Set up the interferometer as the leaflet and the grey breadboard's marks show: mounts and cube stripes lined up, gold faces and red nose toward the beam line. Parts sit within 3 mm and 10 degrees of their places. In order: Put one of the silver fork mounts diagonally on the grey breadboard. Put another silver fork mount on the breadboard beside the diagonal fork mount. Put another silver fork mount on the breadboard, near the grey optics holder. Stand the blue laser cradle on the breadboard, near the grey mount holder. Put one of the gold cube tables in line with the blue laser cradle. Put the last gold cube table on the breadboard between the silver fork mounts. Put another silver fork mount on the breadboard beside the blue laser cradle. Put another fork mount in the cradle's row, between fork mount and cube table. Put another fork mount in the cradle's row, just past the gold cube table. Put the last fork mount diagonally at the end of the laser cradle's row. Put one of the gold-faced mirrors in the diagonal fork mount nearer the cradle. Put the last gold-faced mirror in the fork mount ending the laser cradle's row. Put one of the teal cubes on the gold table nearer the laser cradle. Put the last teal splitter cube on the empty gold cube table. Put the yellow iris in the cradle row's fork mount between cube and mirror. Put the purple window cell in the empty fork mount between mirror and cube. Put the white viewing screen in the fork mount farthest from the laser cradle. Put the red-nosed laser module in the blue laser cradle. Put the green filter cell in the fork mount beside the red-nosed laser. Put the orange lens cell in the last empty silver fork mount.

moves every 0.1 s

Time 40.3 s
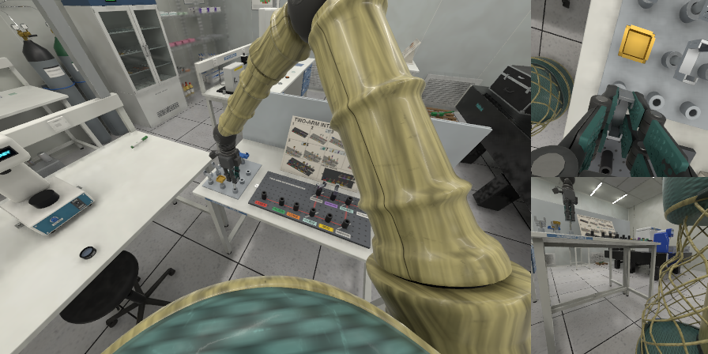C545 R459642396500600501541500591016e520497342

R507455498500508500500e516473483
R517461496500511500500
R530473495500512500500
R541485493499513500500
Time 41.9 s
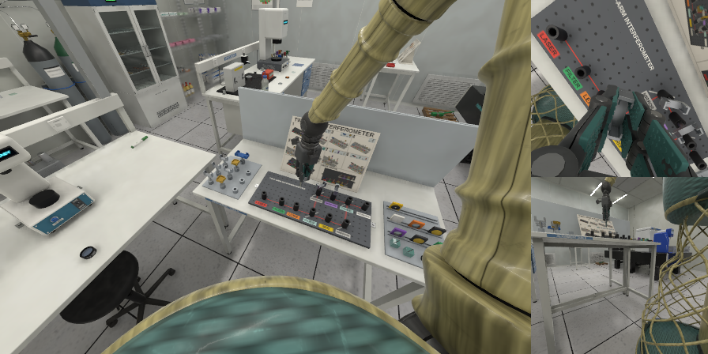C545 R539626382499600500595500530016e561469319

R553498491500516499500
R554498491500516499500
R553499490500515500500
R553499491499515500500
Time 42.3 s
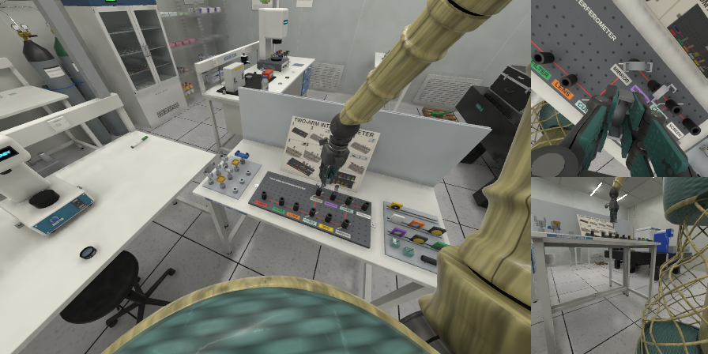C545 R562626378499600501600501507016e572467314

R554499491499515499500
R553499490500515499500
R552498490500515499500
R553498490500515499500
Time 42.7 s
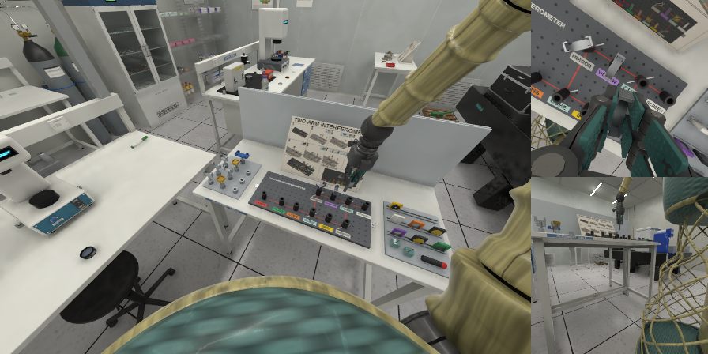C545 R586626374499600500599501484016e583466310

R554499491500515499500
R551500492500514499500e523503492
R546503493499513499500e521505495
R536510494499510499500e516508503
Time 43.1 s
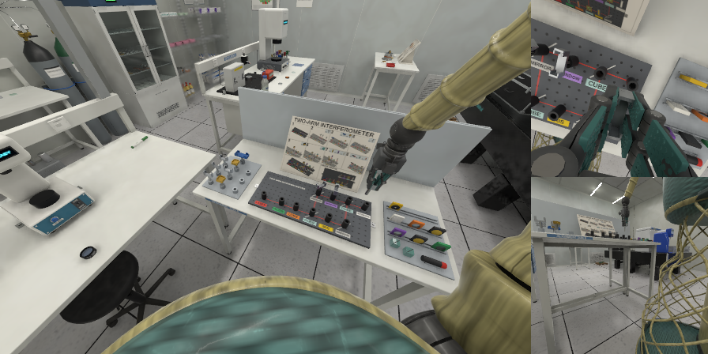C545 R607627371499600500593501464016e593467306

R523520496500506499500e511512512
R511524499500503499500e506513517
R504521500e503512516
R500514500e501509511
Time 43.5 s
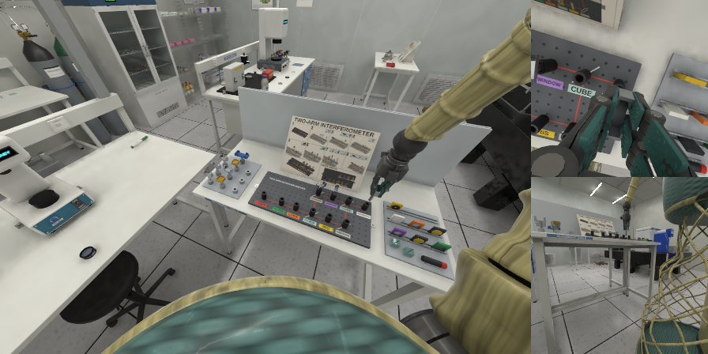C545 R611636370500600499592500460016e597473311

R499507499e501505506
R499503499e501502503
R499501500e500501501
hold
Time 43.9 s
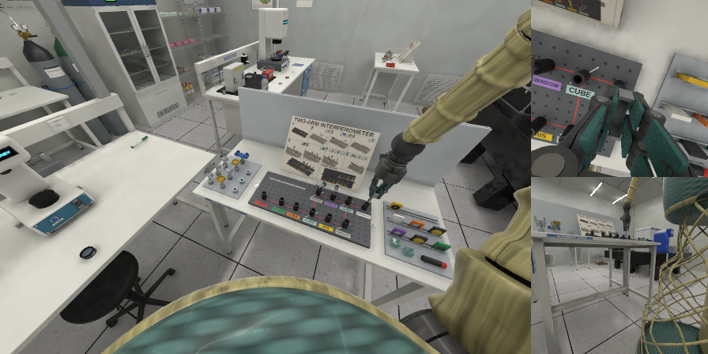C545 R611638370500600500592500460016e598474313

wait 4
R499499500
hold
hold
R499499499
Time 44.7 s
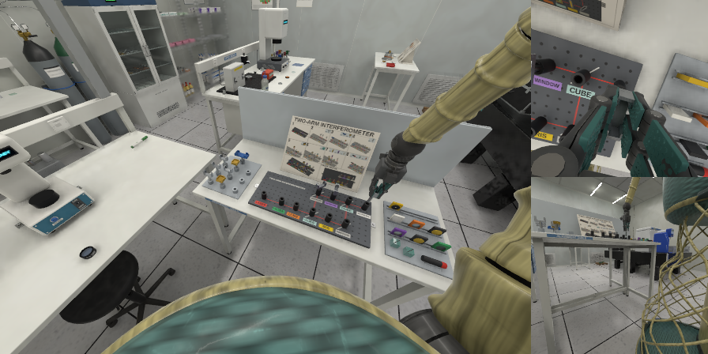C545 R611637370500600500592500460016e597474313

hold
hold
R500503499
R499508499
R499514500
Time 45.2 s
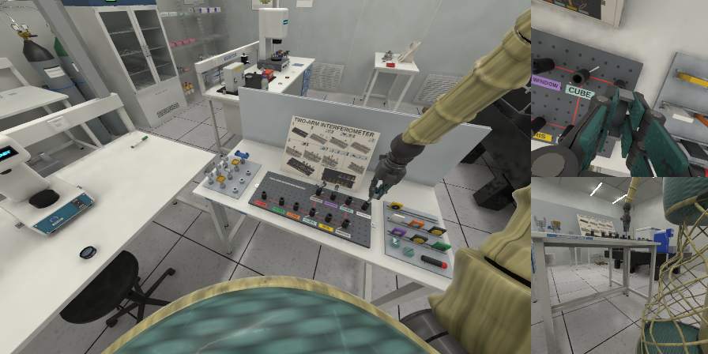C545 R611639370500600500592500460016e598475314

R500519500
R500521500
R499521500
R499516500
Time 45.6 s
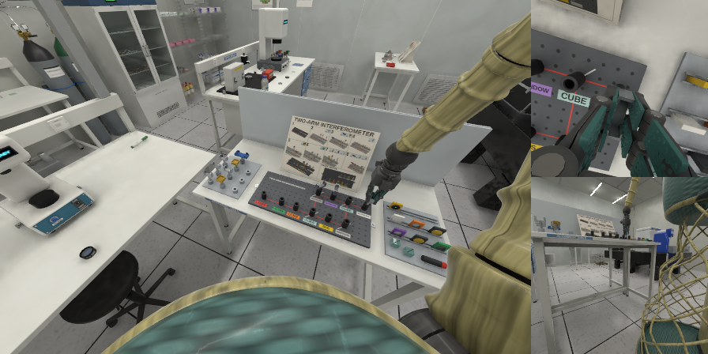C545 R611648370500600500592500460016e599481321

R499510499
R499504499
hold
hold
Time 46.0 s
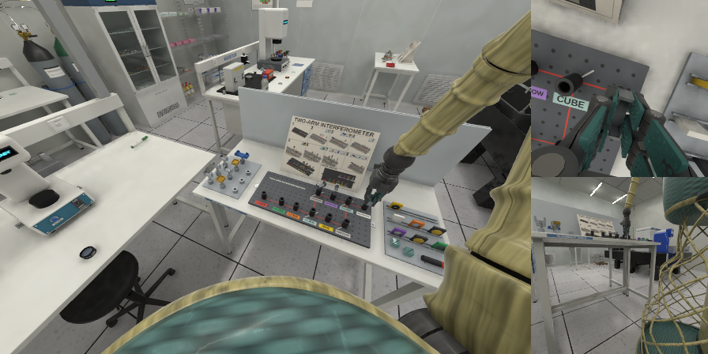C545 R611651370500600500592500460016e599483323

R500500500500500500516
hold
hold
hold
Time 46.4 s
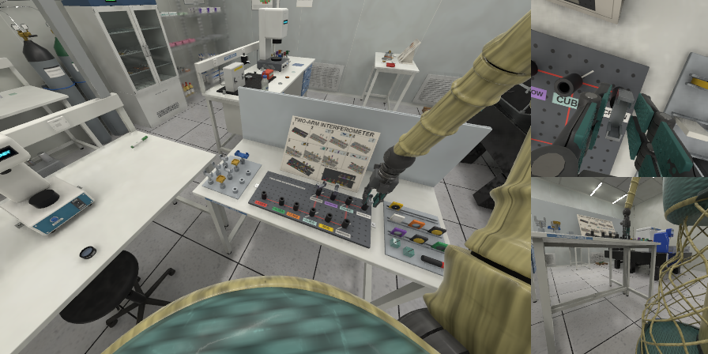C545 R611651370500600500592500460032e599483323

R499497500
R499492499
R499482499500500500526
R499470500
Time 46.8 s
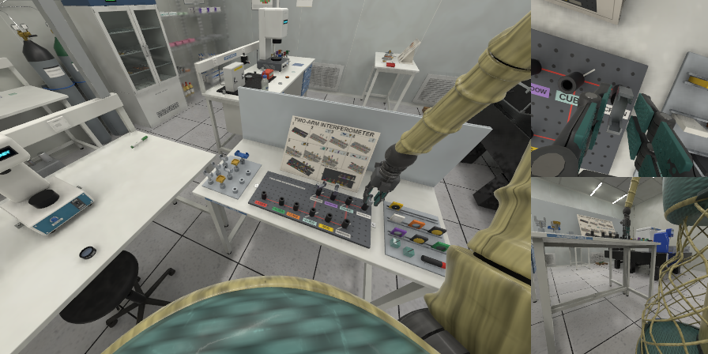C545 R611647370500600500592500460032e599480320

R495465502500499500500
R487468506500497500500
R476478513500493500500
R465489520500489500500
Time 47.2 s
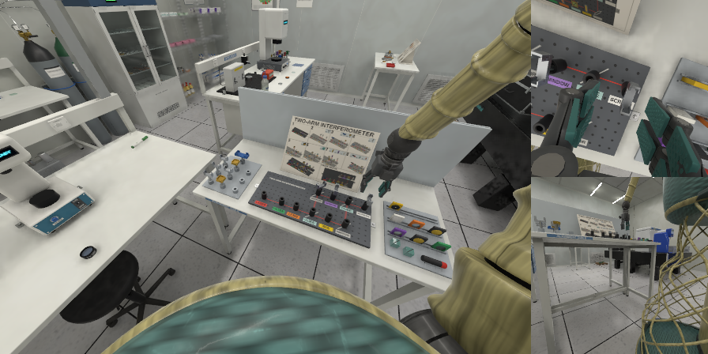C544 R606634373500600501594500465058e594472313

R458497524500487500500
R454499526500486500500
R453499526500486500500
R452499526500485500500
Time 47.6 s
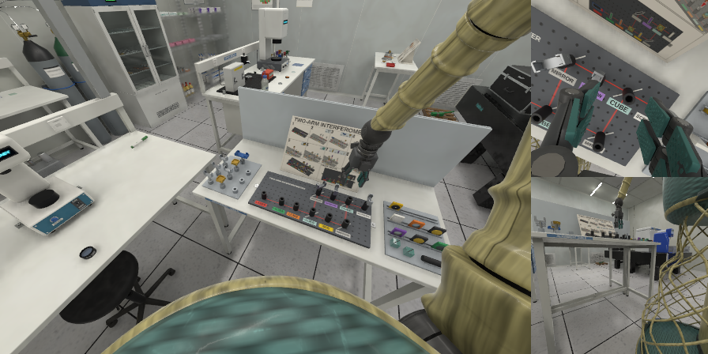C545 R586633383501600500599499485058e584473319

R452499526500485500500
R452500526500486501500
R453500526500486501500e486509515
R452500526500485501500e485510516
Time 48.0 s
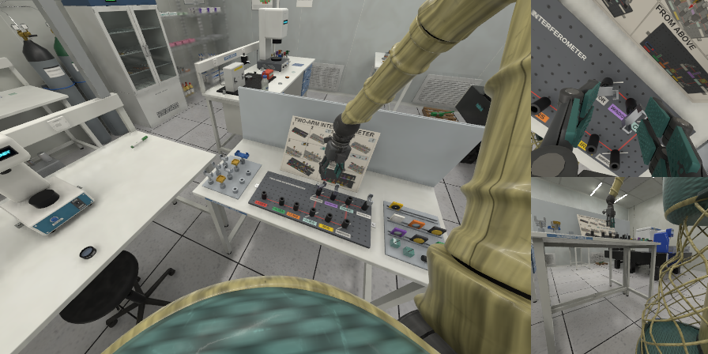C545 R568633393501600500600499504058e575477326

R452499526501485501500e483510516
R453499526501486500500e483511515
R453499526501486500500e483513516
R453500526500485501500e482514516
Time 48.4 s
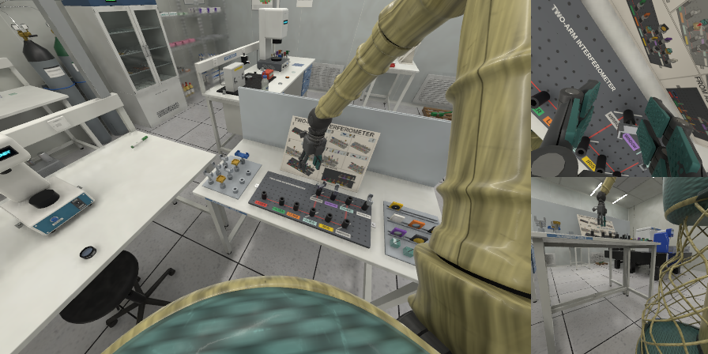C545 R545633406501600500596499529058e566481333

R453500526500485501500e482514517
R453500526501486500500e482515517
R452499526501486500500e481517516
R452500526500486501500e481519516
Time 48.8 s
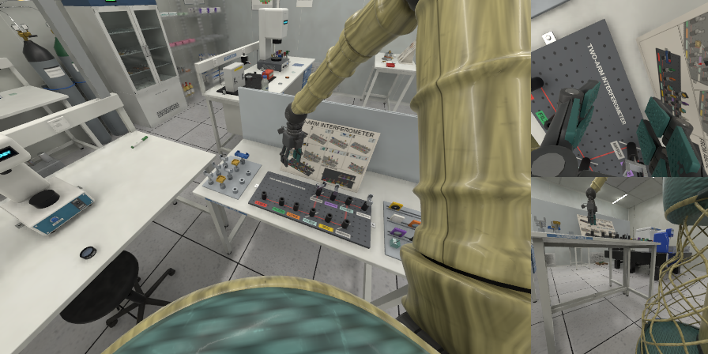C545 R524633417501600500587499549058e557488341

R453499527500485501500e481520517
R454499526501485501500e480520517
R453500525501486500500e479522516
R452500526501486500500e478524517
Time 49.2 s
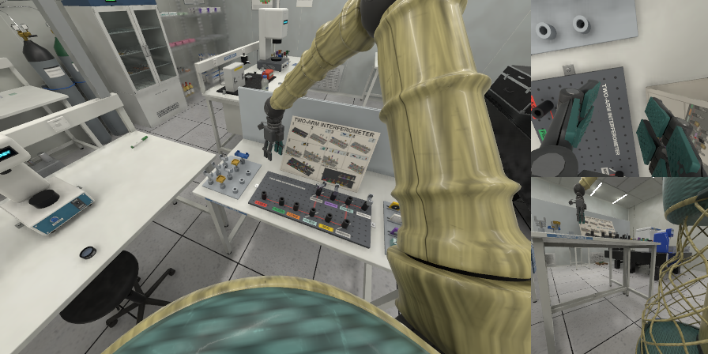C545 R506633427500600500576500565058e548497348

R452500526500485501500e477526516
R453500526500485501500e476527515
R452500526501486500500e474529515
R452499527501486500500
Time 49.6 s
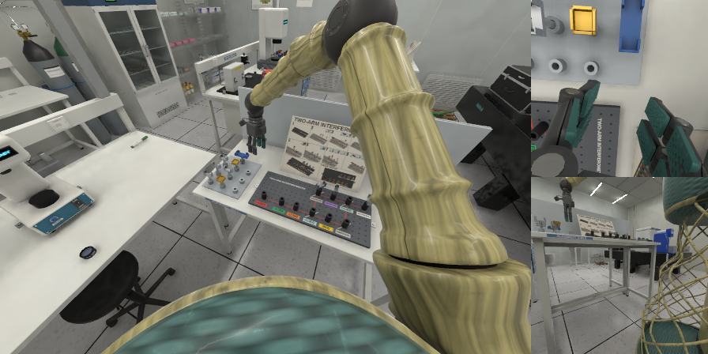C545 R483633440500600500558500582058e537509355

R454501525501486501500
R458505523501487501500
R467511518501490500500
R478521512501494500500
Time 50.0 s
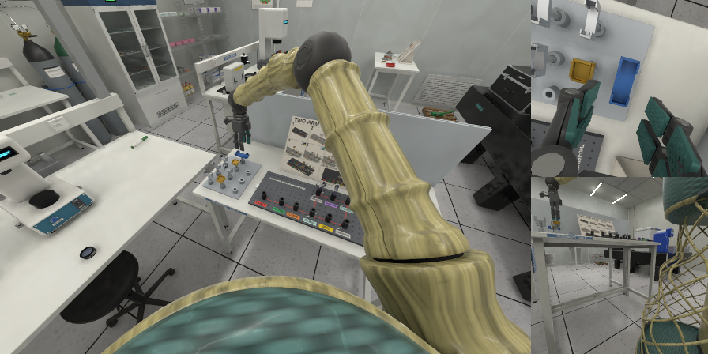C545 R465635450500600499542500591058e526524360

R489523506
R497519502
R501511500
hold
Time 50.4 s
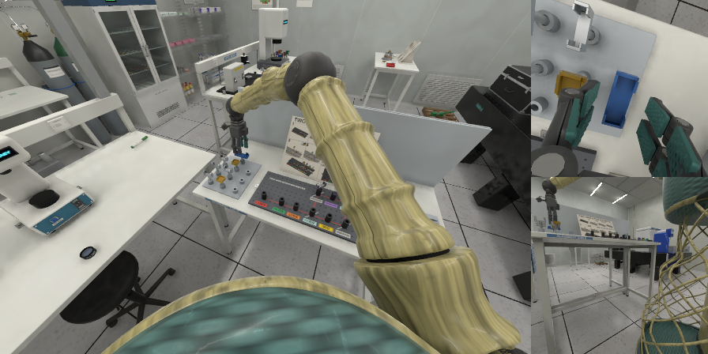C545 R462643451500600500540500592058e523531362

R500501500
R500500500
hold
hold
hold
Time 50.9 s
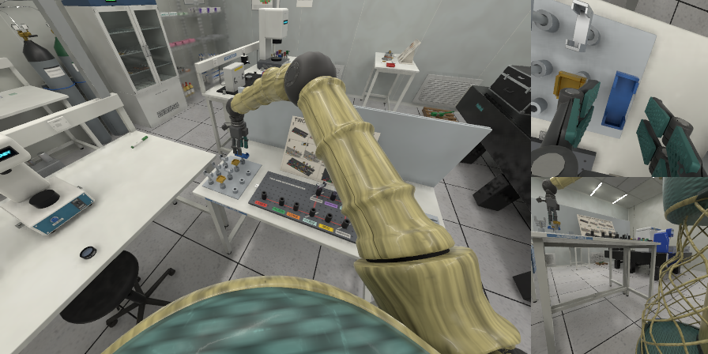C545 R462644451500600500540500592058e523531362

hold
R501500500
hold
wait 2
R500501500
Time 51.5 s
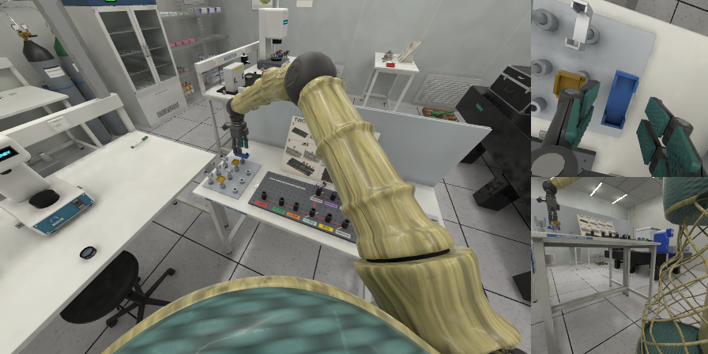C545 R463644451500600500540500592058e523531362

R501504500
R501510499
R501514499
R500516499
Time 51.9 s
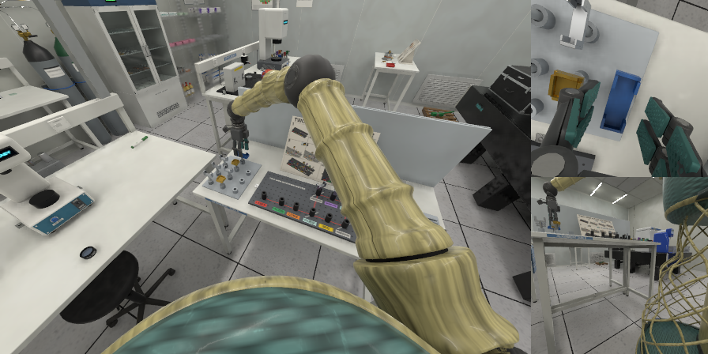C545 R463647451500600500540500592058e523533363

R500516500500499500500
R500512500
R500506500500500500500
hold
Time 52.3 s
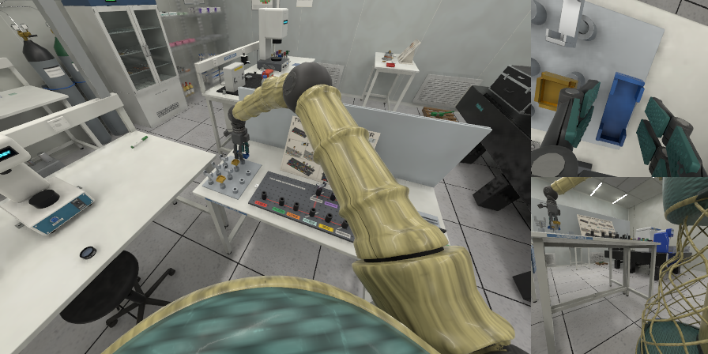C545 R463653451500600500539500592058e522537363

hold
R499500500500500500460
R499500500500500500460
R500500499500500500460
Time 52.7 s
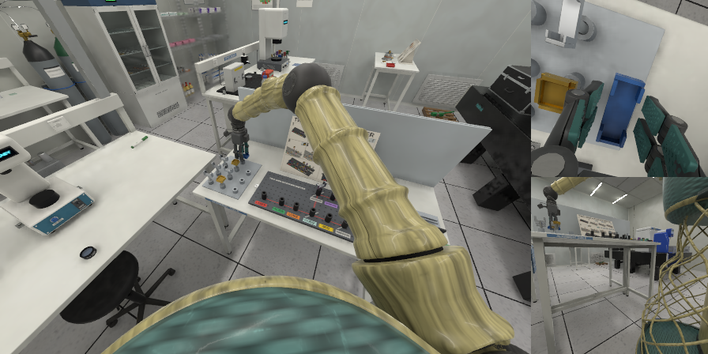C545 R463653451500600500539500592039e522537363

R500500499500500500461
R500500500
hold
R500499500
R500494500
